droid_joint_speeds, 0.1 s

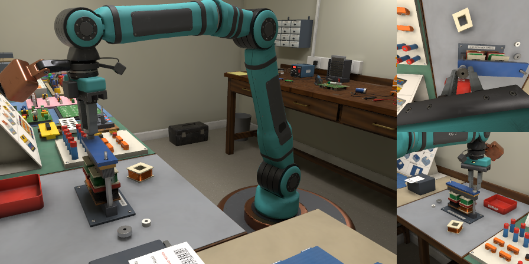R joints 8 14 81 0 86 -7, 794 -98 161, 0 0 -100, 1 100 0, 25. Base. Camera 1139 605 390, -68 -67 -31, -70 71 1

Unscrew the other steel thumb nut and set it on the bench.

[0.00, -0.01, 0.01, 0.00, -0.01, -2.06, 0.81, 0.000, 0.000, 0.00]
